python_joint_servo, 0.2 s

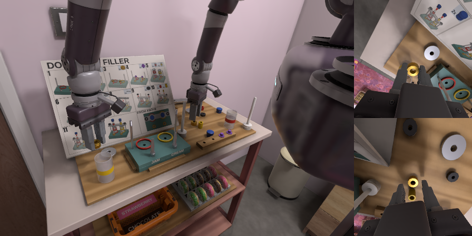R joints 16 57 41 69 2 13 -20, 427 -294 58, 0 1 -100, 4 -100 -1, 40. L joints -8 70 14 64 -1 32 11, 545 122 111, 1 1 -100, 5 -100 -1, 27. Torso joints 886. Base. Camera 148 371 438, 42 -76 -49, -85 -52 7
right.servo_j([0.282, 0.991, 0.720, 1.209, 0.028, 0.219, -0.349])
right.gripper.move(0.040)
left.servo_j([-0.141, 1.222, 0.237, 1.117, -0.013, 0.556, 0.200])
left.gripper.move(0.027)
torso.move(0.886)
base.move(0.000, 0.000, 0.000)

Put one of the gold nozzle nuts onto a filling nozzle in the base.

left.servo_j([-0.192, 1.053, 0.330, 1.315, -0.008, 0.447, 0.256])
left.gripper.move(0.000)
